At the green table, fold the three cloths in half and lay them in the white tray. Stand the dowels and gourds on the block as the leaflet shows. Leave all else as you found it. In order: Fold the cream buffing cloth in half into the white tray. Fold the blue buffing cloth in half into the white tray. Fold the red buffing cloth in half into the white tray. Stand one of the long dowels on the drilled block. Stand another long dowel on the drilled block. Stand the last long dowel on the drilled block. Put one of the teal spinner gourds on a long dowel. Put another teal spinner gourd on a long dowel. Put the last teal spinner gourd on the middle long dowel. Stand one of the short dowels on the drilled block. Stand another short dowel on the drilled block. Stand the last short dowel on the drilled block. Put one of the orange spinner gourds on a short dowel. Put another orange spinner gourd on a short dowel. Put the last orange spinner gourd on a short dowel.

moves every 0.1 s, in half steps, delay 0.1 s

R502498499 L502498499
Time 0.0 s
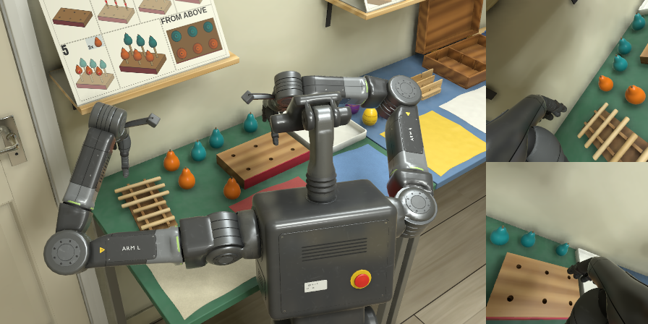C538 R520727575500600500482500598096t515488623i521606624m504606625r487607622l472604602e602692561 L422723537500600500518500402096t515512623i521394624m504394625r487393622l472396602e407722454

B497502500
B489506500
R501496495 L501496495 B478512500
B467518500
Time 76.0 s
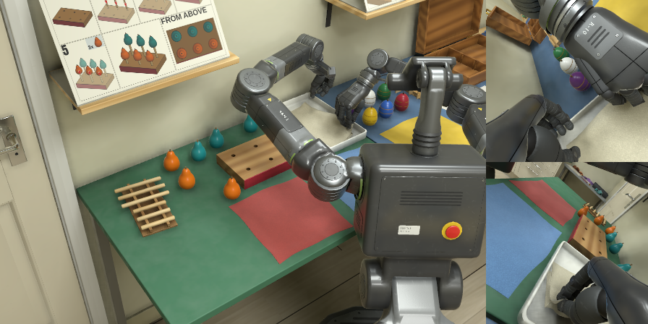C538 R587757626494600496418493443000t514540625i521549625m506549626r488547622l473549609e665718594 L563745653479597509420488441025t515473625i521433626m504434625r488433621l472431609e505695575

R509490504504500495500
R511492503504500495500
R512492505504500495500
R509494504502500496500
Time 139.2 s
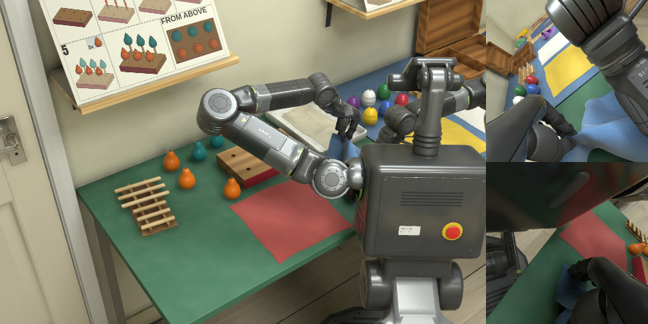C538 R591764551506600505418508444096t515488623i521606624m504605625r488607622l472601604e679704591 L576742586500600500415500448000t514459624i522450625m507450626r488453621l472451610e483691544

R487502489
R489500488m500505500e479490500
R489500488e479488500
R491500489m501503500
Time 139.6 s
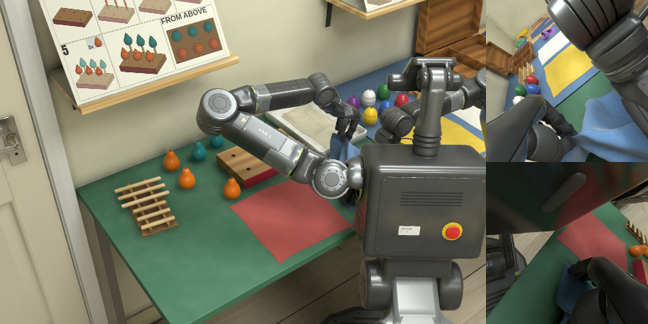C538 R588764550506600505418508444096t515488623i521606624m504610624r488607622l472601604e675703591 L576742586500600500415500448000t514459624i522450625m507450626r488453621l472451610e483691544

Rm501502500
Rm501503500
R501502497
Rm501502500
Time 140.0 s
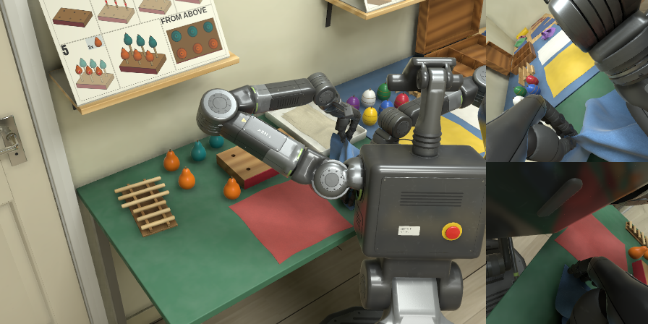C538 R587764549506600505418508444096t515488623i521606624m504608625r488607622l472601604e673702591 L576742586500600500415500448000t514459624i522450625m507450626r488453621l472451610e483692544

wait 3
Rm500502499
hold
hold
Rm500501500
hold
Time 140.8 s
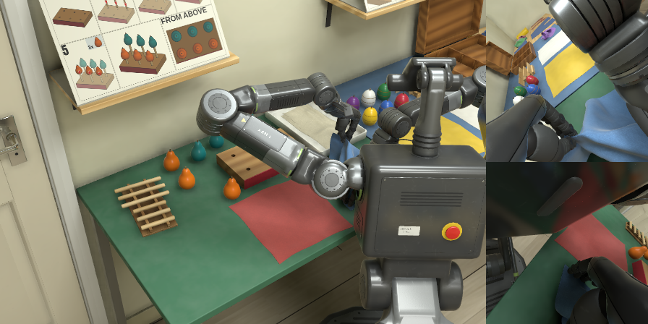C538 R587764549506600505418508444096t515488623i521606624m504607625r488607622l472601604e673702591 L576742586500600500415500448000t514459624i522450625m507450626r488453621l472451610e483692544

hold
hold
Rm501500501
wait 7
Rm500499500
hold
hold
hold
R503500498t500508501i500491501m500495500r500496500l500496502
R503496498t500514501i500486501m500490500r500490500l500491504
R503492498500500500500t500516501i500485501m500487500r500488500l500489505
R503490498498500501500t500513500i500487500m500487500r500489500l500488503
R503488498t500513500i500487500m500487500r500489500l500489501
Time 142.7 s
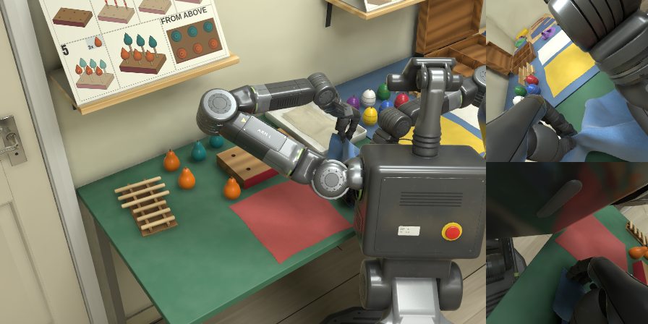C538 R587764549506600505418508443080t515500624i521593625m504598625r488598622l473591608e674702591 L576742586500600500415500448000t514459624i522450625m507450626r488453621l472451610e483692544

R502488499498498501500t500512500i500488500m500487500r500489500
R503488501498498504500t500507500i500495500m500488500r500489500l500498499
R503488501t500504500i500496500m500495500r500490500l500499500
R504488500t500502500m500495500r500495500
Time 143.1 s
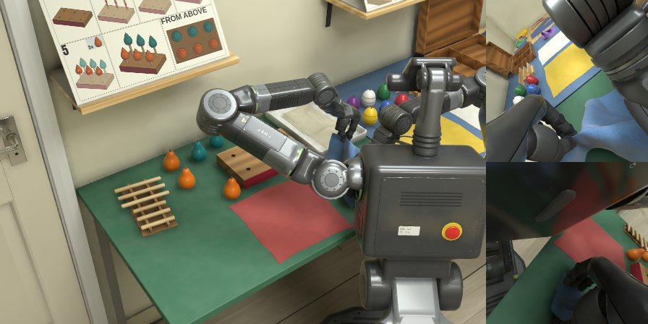C538 R587762549505600503418506443052t515514624i521579625m504582625r488585622l473580609e675703591 L576742586500600500415500448000t514459624i522450625m507450626r488453621l472451610e483692544

R503488501498500501500t500504500i500497500m500500501r500496500l500499500
R504490502t501515498i500491499m500496500
R505492504499500503500t500501500i500499500m500499500
R507492505499500503500t500497500i500502500m500498500
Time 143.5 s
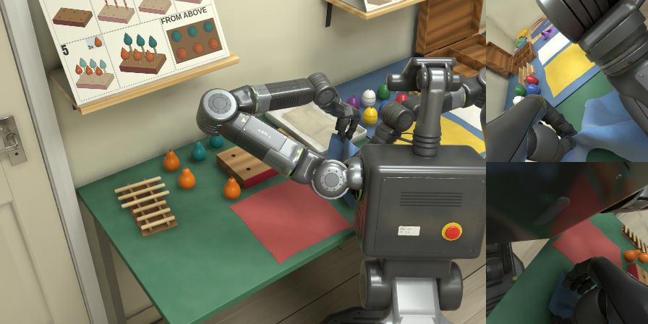C538 R588760549504600502418504443043t515519624i521575625m504579625r488578622l473580609e676703591 L576742585500600500415500448000t514459624i522450625m507450626r488453621l472451610e483692544

R507492505
R506492506498500501500
R506494506
R506494506
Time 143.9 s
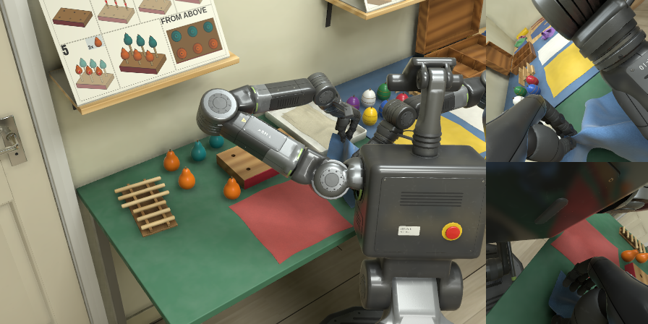C538 R589759551502600501418503442045t515517624i521577625m504577625r488578622l473580609e679704591 L576742586500600500415500448000t514459624i522450625m507450626r488453621l472451610e483692544

R507494505499500503500
R508496507
R508496507
R506496506
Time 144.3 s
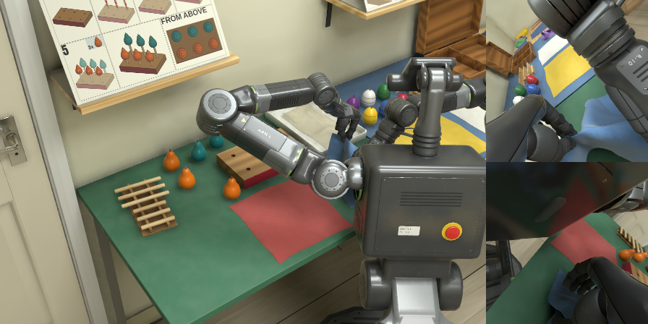C538 R590758552501600501418501443046t515517624i521577625m504577625r488578622l473580609e681705591 L576742586500600500415500448000t514459624i522450625m507450626r488453621l472451610e483692544

hold
R502498499
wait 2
R501498502498502501500
R500496507498504501500
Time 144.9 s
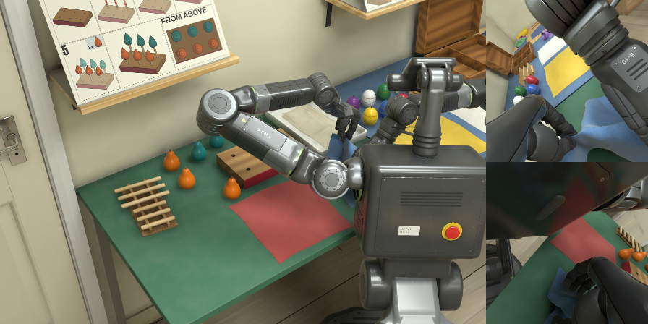C538 R590757553501600501418501443046t515517624i521577625m504577625r488578622l473580609e682706590 L576742586500600500415500448000t514459624i522450625m507450626r488453621l472451610e483692544

R498494513499504503500
R499494514499506503500
R497496515499508503500e510496497
R497496515498508504500
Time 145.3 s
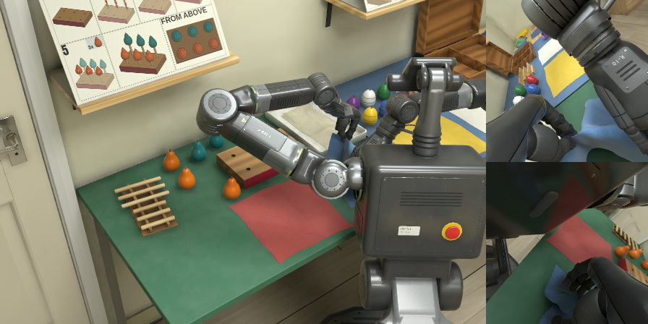C538 R590757556500600499416500445046t515517624i521577625m504577625r488578622l473580609e684707590 L576742586500600500415500448000t514459624i522450625m507450626r488453621l472451610e483692544

R497496515499510505500
R497500515499510505500
R499506510
R499512505
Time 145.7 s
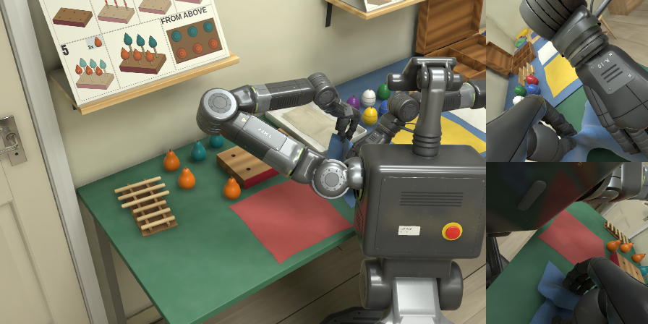C538 R589757559497600498413496451046t515517624i521577625m504577625r488578622l473580609e686707590 L576742585500600500415500448000t514459624i522450626m507450626r488453621l472451610e483691544

R500516500
R500516500
R502516499
R502516499
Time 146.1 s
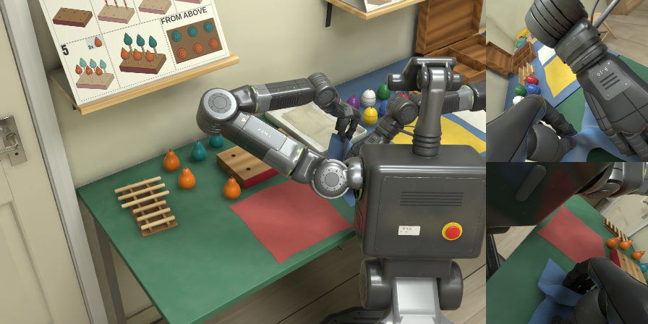C538 R588760560496600498413496451046t515517624i521577625m504577625r488578622l473580609e686709590 L576742586500600500415500448000t514459624i522450626m507450626r488453621l472451610e483691544

R502516499
R502516499
R501512497
R501508497500502500500
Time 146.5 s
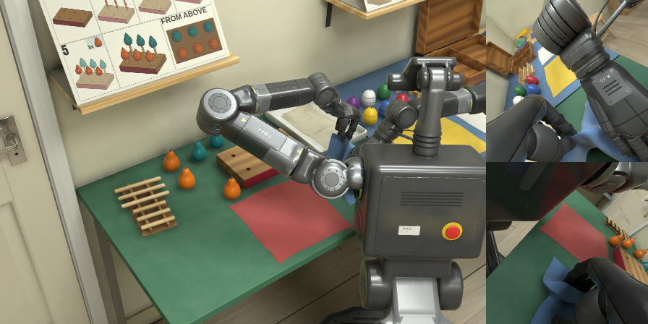C538 R588764560496600498413496451046t515517624i521577625m504577625r488578622l473580609e686711591 L576742586500600500415500448000t514459624i522450626m507450626r488453621l472451610e483691544

hold
R502500499500500500500
hold
hold
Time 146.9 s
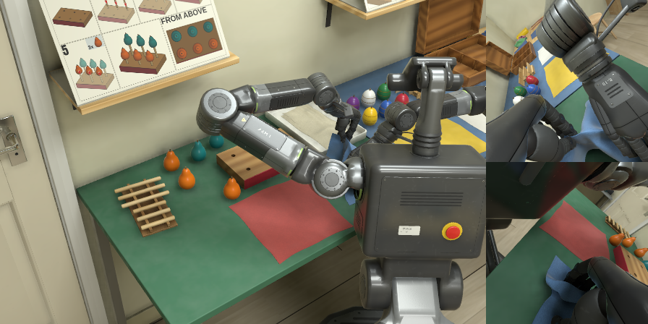C538 R588765560496600498412496452045t515517624i521577625m504577625r488578622l473580609e685712591 L576742586500600500415500448000t514459624i522450626m507450626r488453621l472451610e483691544

Rt500502500i500498500m500497500r500497500l500497500
Rt500505500i500496500m500495500r500495500l500495500
Rm500495500r500494500
Rt500504500i500496500m500495500r500494500l500495500
Rt500503500i500496500m500495500r500494500l500495500
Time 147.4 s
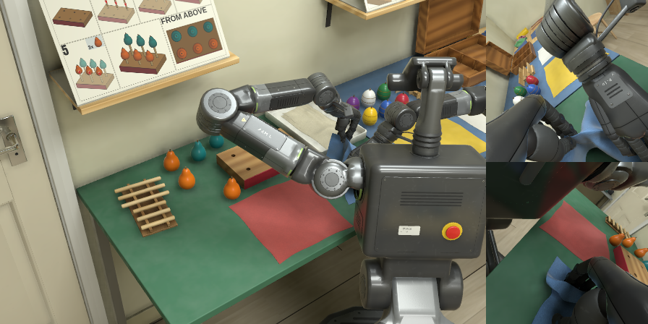C538 R588765560496600498412496452038t515520624i521574625m504573625r488573622l473576609e685712591 L576742586500600500415500448000t514459624i522450626m507450626r488453621l472451610e483691544

Rt500503500i500496500m500495500r500494500l500495500
Rt500503500i500496500m500495500r500494500l500495500
Rt500504500i500496500m500495500r500494500l500495500
Ri500496500m500495500r500494500l500495500
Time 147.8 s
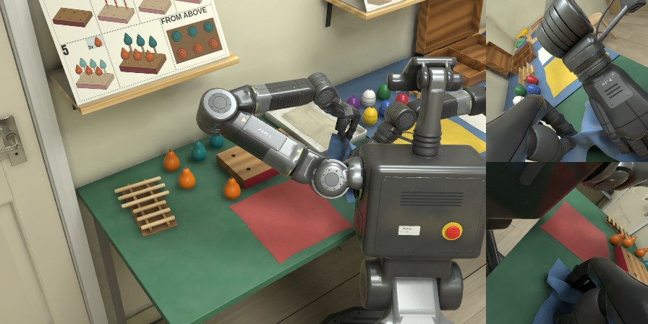C538 R588765560496600498412496452030t515523624i521569625m504567625r488566622l472570609e685712591 L576742586500600500415500448000t514459624i522450626m507450626r488453621l472451610e483691544

Rt500504500i500496500m500495500r500494500l500495500
Rt500504500i500496500m500495500r500494499l500495500
Rt500504500i500496500m500495500r500494499l500495500
Rt500504500i501496500m500495500r500494500l500495500
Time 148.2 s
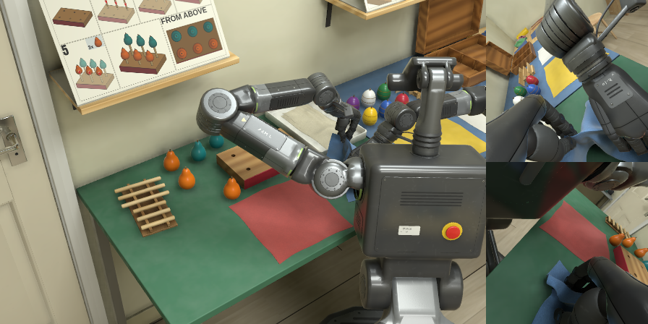C538 R588765560496600498412496452020t515528624i520564625m504561625r488559622l472564609e685712591 L576742586500600500415500448000t514459624i522450626m507450626r488453621l472451610e483691544

Rt500504500i501496500m500495500l500495500
Rt500504500i500496500m500495500r500495500l500495500
Rt499505500i500496500m500494500r500494500l500495500
Rt499505500i500496500m500494500l500495500
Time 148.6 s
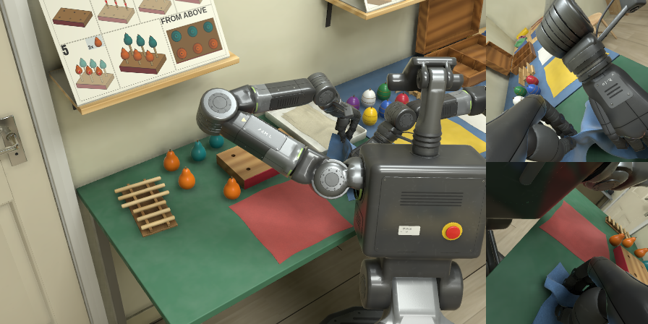C538 R588765560496600498412496452010t516532624i521560625m504555626r488553622l472557609e685712591 L576742586500600500415500448000t514459624i522450626m507450626r488453621l472451610e483691544

Rt500505500i500495500m500494500r500496500l500494500
Rt500505500i500495500m500495499l501495500
Rt500506500i500494500
Rt500508499i500493499
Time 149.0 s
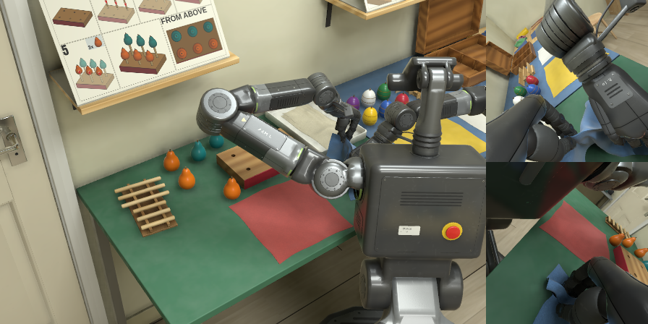C538 R588765560496600498412496452003t515535625i521556626m504550627r488547622l472551609e685712591 L576742586500600500415500448000t514459624i522450626m507450626r488453621l472451610e483691544

Rt500503499i500492499l500499500
Rt501512497i499493498m501495498
Rt503527489i498486494m501491495
Rt505541480i497480490m502488493
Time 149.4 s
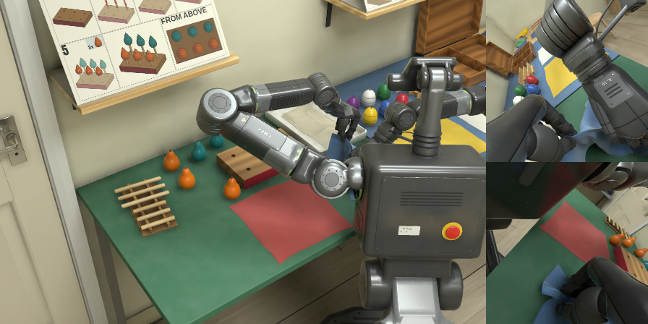C538 R588765560496600498412496452002t515534626i522552626m504550626r488547622l472549609e685712591 L576742586500600500415500448000t514459624i522450626m507450626r488453621l472451610e483691544

Rt506545476i498478488m502486492
Ri498478489m503487493
hold
hold
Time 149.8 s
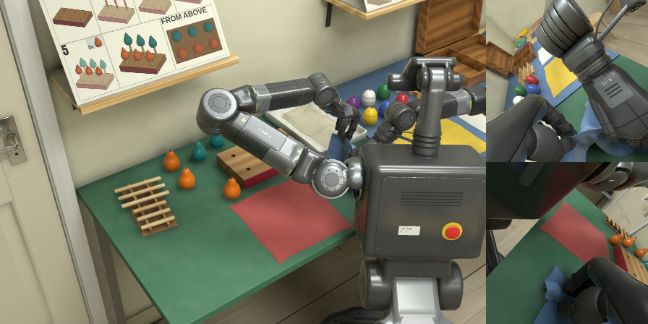C538 R588765560496600498412496452000t514537625i521553626m502549626r488547622l472549609e685712591 L576742586500600500415500448000t514459624i522450626m507450626r488453621l472451610e483691544

hold
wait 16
R505494497 L502494499
R508488493502498499500 L502492499500498500500
R509480492502496499500 L502490499
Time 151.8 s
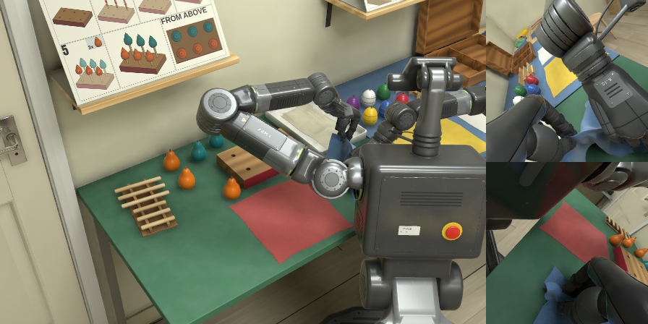C538 R588764560496600498412496452000t514538625i521554626m504549626r488547622l472549609e686711591 L576742586500600500415500448000t514459624i522450626m507450626r488453621l472451610e483691544

R509474492502494499500e502482496 L502488499502496499500
R511470491502494499500 L500488500
R511470491501494497500 L500488500501498502500
R511470491501494497500 L500488500501498502500
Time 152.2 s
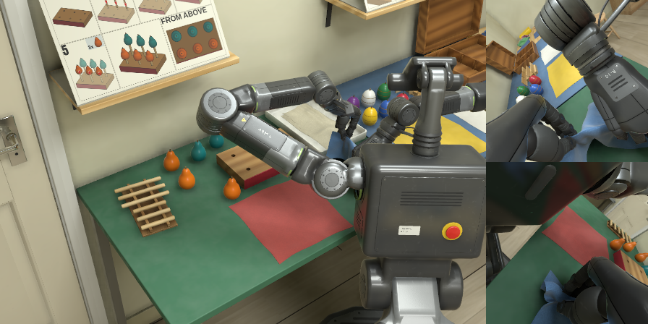C538 R590760559497600499414497449000t515538625i521554626m504549626r488547622l472549609e686708590 L576740586501600500416501446000t514459624i522450626m507450626r488453621l472451610e483691543

R510470494 L503488501500496500500
R512470493502496499500 L503488501500496500500
R512470493502494499500 L501488502
R511470491501494497500 L500486500500498500500
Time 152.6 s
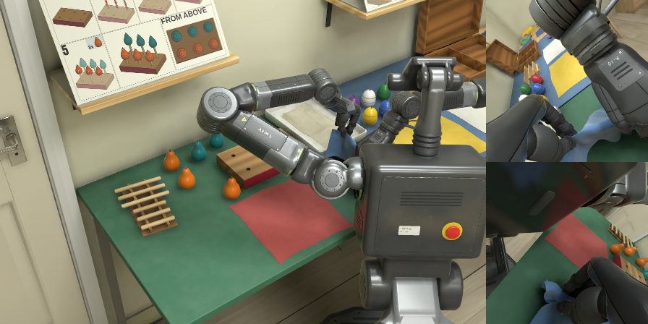C538 R592754558499600499416499446000t515538625i521554626m504549626r488547622l472549609e687706589 L576738586500600500417500444000t514459624i522450626m507450626r488453621l472451610e484689543

R509470492501496497500 L500486500
R509470492 L501488502
R510470494e509484492 L501488502e503504505
R513470495e509484492 L503488501
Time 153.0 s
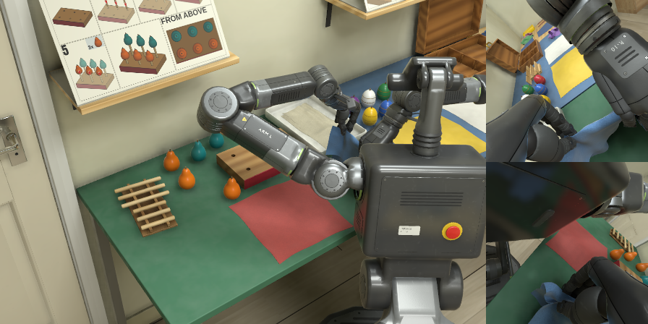C538 R594748557500600500418500443000t515538625i521554626m504549626r488547622l472549610e688703588 L576736587501600500418500443000t514459624i522450626m507450626r488453621l472451610e484689542

R513470495e508488493 L503488501
R510470494e510488494 L501488502
R510472494e509490495 L499488503
R512470493e508488493 L499488503
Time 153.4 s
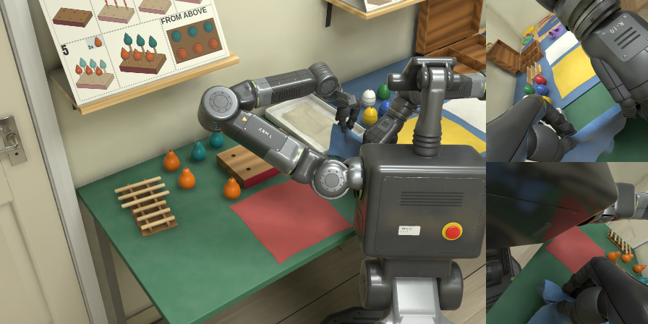C538 R596742556500600500418500443000t515538625i520554626m504549626r488547622l472550610e690700587 L576734587500600500418500443000t515459624i522450626m507450626r488453621l472451610e484689543

R512470493e508488493 L500488504
R512468493e509486492 L502486503
R512470493 L499488503
R512476493 L499490503
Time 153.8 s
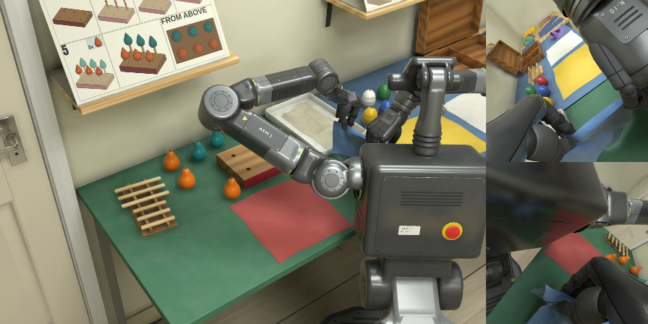C538 R597736556500600500418500443000t515538625i520554626m504549627r488547622l471551610e691697586 L576732588501600500418500443000t515459624i523450626m507450626r488453621l472451610e484688543

R509484495
R507490496t506542477 L499496503
R504496495
hold
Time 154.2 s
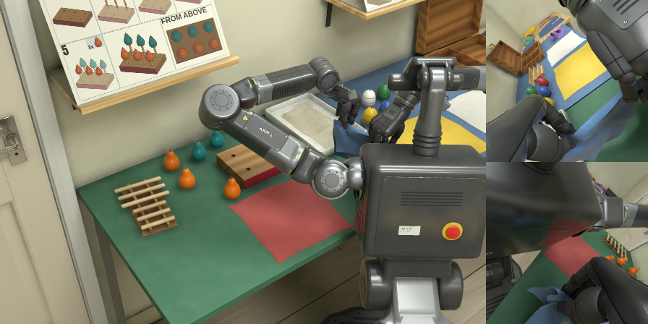C538 R599733556500600500418500443000t515538625i520553626m504550627r488548622l471551610e692696585 L576731588501600500418500443000t515459624i523449626m507450626r488453621l472451610e484688543

hold
hold
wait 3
R504504495503500501500
R502508496505500504500
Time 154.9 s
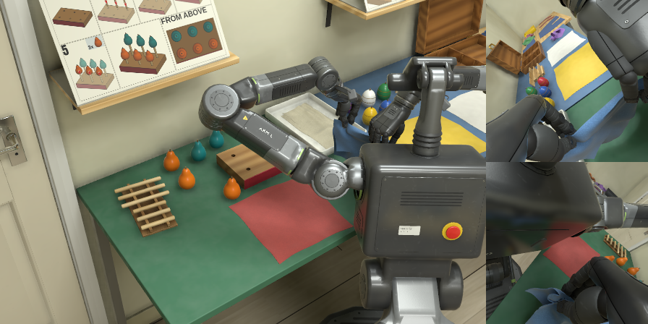C538 R598733556500600500418500443000t515538625i520553626m504550627r488548622l471551610e692696585 L576731588501600500418500443000t515459624i523449626m507450626r488453621l472451610e485687543

R503514498507500505500
R502518499508500507500i498475488
R502522499508500507500
R500522500509500508500
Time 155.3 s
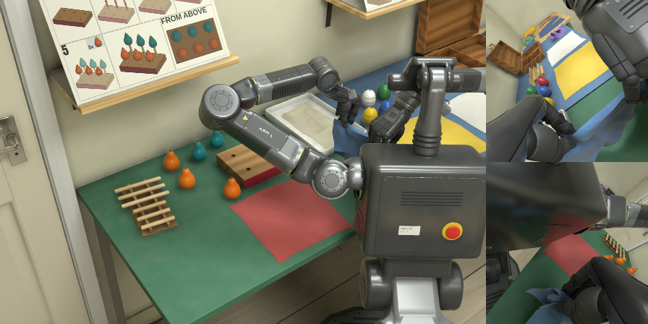C538 R598735556497600504418500443000t515538625i521553626m504550627r488548622l471550610e693697585 L576731588500600500418500443000t515459624i523449626m507450626r488453621l472451610e485687543

R500522500511500507500
R500520500510502506500e507498496
R501522502510502506500e509498495
R499520503509500508500e510504497
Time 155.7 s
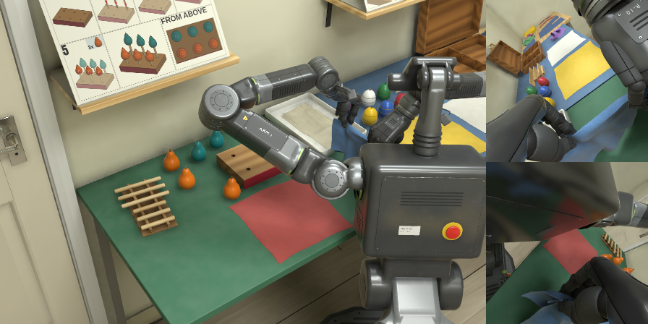C538 R598740557493599511418500443000t514539625i522553626m504550627r488548622l472550610e694698585 L576731588500600500418500443000t515459624i523449626m507451625r488453621l472451610e484688543

R500516500508500507500
R502512499505500504500
hold
hold
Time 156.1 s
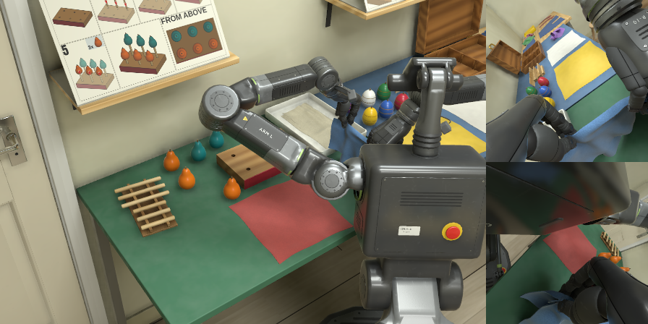C538 R597743558489598516418500443000t514539625i522553626m504550627r488548622l472549610e696699584 L576731588500600500418500443000t515459624i523449626m507451625r488453621l472451610e484688543

hold
hold
hold
Rt505532484i498483492m501492494r499505500l498504501
Rt502505497i499508501m500510499r499515501l497516502
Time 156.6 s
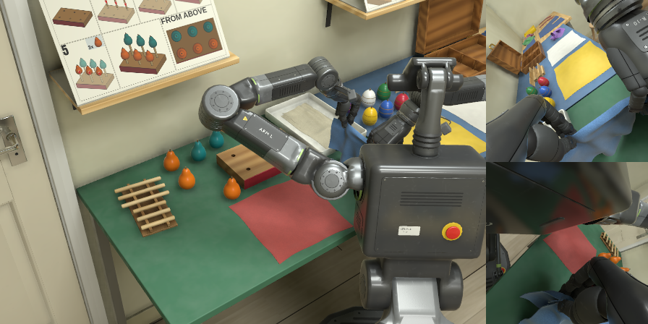C538 R597743558489598516418500443000t514539625i522553626m504550627r488548622l472549610e696699584 L576731588500600500418500443000t515459624i523449626m507451625r488453621l472451610e484688543

Rt502479500i501522500m500525499r499529501l499529501
R502500499t503470500i503526499m501526500r499531500l501530499
Rt501467501i502523499m501519499r501520499
Rt500484500i501512499m501512499r501510498l502509498
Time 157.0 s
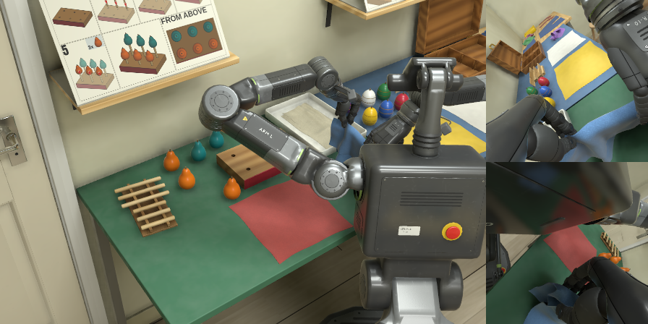C538 R597744558489598516418500443030t515526625i520571627m504571626r486573623l471575611e696699584 L576731589500600500418500443000t515459624i523449626m507451625r488453621l472451610e484688543

Rt500496500m500506499l501503499
hold
hold
hold
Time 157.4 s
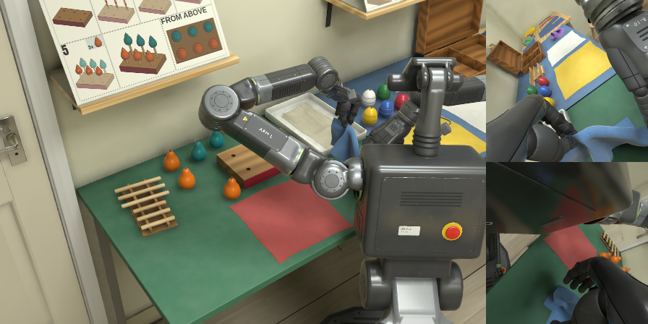C538 R597744558489598516418500443057t515511624i521583626m504582625r487583621l472585609e696699584 L576731589500600500418500443000t515459624i523449626m507451625r488453621l472451610e484688543

hold
hold
hold
hold
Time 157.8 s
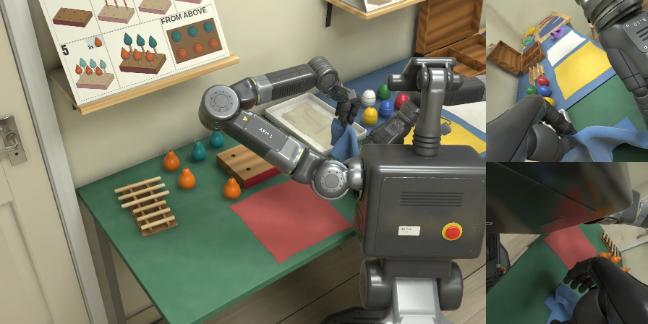C538 R597744558489598516418500443056t515511625i521583626m504582625r487583621l472585609e696699584 L576731588500600500418500443000t515459624i523449626m507451625r488453621l472451610e484688543

hold
hold
hold
hold
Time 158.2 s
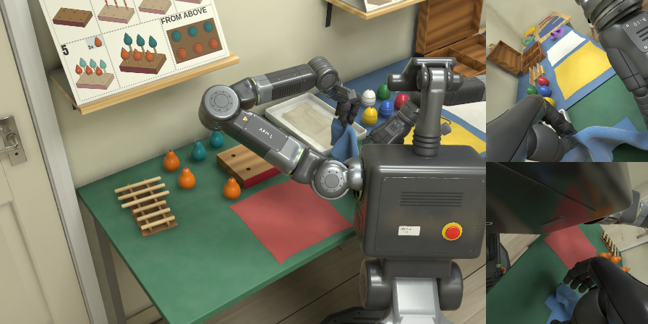C538 R597744558489598516418500443056t515511625i521583626m504582625r487583621l472585609e696699584 L576731588500600500418500443000t515459624i523449626m507451625r488453621l472451610e484688543

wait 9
R500498500499504505500t500505500i500496500m500496500r500496500l500497500
R499498503494508513500t500506500i500495500m500495500r500495500l500496500
R500500507490510519500i500495500m500495500r500495500l500496500
R499502510488512523500t500504500i500495500m500495500r500495500l500496500
R497504511484514525500t500504500i500495500m500496500r500495500l500496500
